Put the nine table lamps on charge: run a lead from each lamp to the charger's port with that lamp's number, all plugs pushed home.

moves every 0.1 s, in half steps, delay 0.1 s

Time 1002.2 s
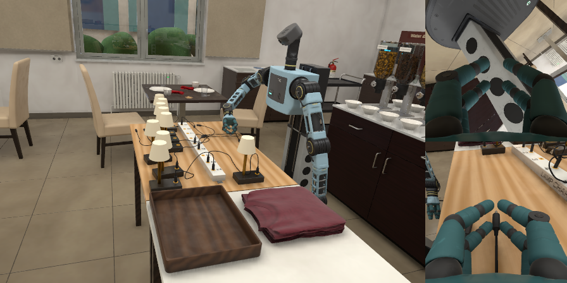C521 R538647697509537408400500490003t518490631i519510631m481512632r481488632e571589802 L647739636488563577422447532017t519517631i519483631m481484631r481517631e640629598

R415452533541482507500r500510496
R401464534545482508500m500490496
R389478528547484510500r500510496
R386486522549488510500
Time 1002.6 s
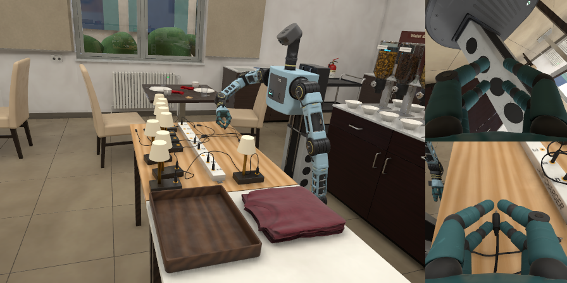C521 R527641701516553417402500481003t518490631i519510631m481512632r481488632e566586801 L647739636488563577422447532017t519517631i519483631m481484631r481517631e640629598

R387492514551490513500m500489496r500511495
R390494508551492513500
R395494504551492515500m500488495
R401494503550492517500r500512495
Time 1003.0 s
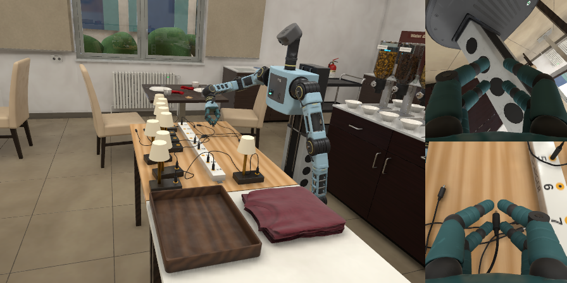C521 R509640705518574435403500474003t518490631i519510631m481512632r481488632e556595792 L647739636488563577422447532017t519517631i519483631m481484631r481517631e640629598

R407494500550494517500
R411492499550494517500m500487495
R415490499550496517500r500513495
R422488498548496518500
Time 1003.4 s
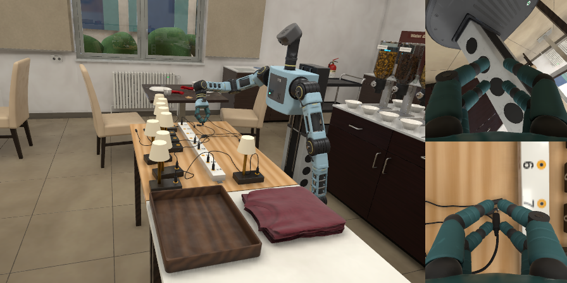C521 R492639706513591461405501470003t518490631i519510631m481512632r481488632e541597776 L647739636488563577422447532017t519517631i519483631m481484631r481517631e640629598

R428488497548496518500m500486494
R434486497548498518500r500514494
R440484498550498519500
R446482497550498519500m500485494r500515494
